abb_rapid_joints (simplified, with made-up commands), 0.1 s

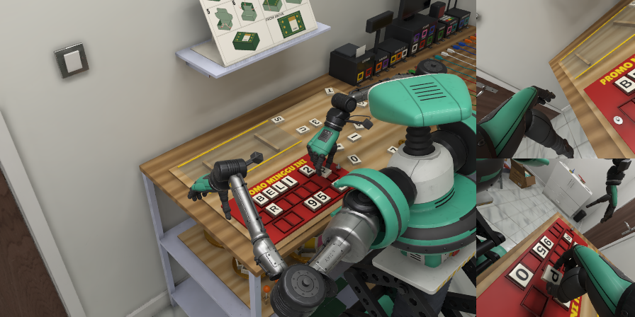R joints 113 43 -93 123 110 -54 -21, 371 18 915, 0 0 -100, -10 99 0, 15, tips 15 27 124, 16 68 125, 6 45 63, -10 43 56, -22 42 51. L joints 104 108 -70 126 90 -71 20, 419 414 981, -1 1 -100, -100 0 1, 96, tips 15 12 123, 21 -106 124, 4 -106 125, -13 -107 122, -28 -104 102. Torso joints 163. Base. Camera -390 949 1898, 62 -48 -62, -64 -77 -5
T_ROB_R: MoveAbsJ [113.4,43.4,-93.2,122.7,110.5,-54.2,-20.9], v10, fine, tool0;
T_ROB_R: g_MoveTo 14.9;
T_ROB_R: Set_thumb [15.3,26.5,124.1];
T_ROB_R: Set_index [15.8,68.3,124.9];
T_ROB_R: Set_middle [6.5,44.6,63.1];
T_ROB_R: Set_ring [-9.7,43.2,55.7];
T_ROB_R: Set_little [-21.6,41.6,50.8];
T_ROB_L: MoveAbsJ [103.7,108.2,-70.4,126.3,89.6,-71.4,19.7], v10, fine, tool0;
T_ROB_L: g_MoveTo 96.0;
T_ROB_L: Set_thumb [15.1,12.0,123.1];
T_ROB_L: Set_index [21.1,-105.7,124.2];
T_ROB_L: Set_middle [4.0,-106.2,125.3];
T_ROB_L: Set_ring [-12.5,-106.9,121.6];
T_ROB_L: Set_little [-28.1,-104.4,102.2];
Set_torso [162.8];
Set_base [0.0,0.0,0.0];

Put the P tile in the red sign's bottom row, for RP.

T_ROB_R: MoveAbsJ [116.4,32.2,-95.2,120.7,105.3,-48.8,-8.4], v500, fine, tool0;
T_ROB_R: g_MoveTo 0.0;
T_ROB_R: Set_thumb [16.2,39.7,120.7];
T_ROB_R: Set_index [17.3,55.4,121.4];
T_ROB_R: Set_middle [6.5,44.1,63.7];
T_ROB_R: Set_ring [-9.9,42.7,55.8];
T_ROB_R: Set_little [-21.1,41.2,51.1];
T_ROB_L: MoveAbsJ [103.7,108.3,-70.3,126.3,89.8,-71.5,19.6], v10, fine, tool0;
Set_base [0.0,0.1,0.0];
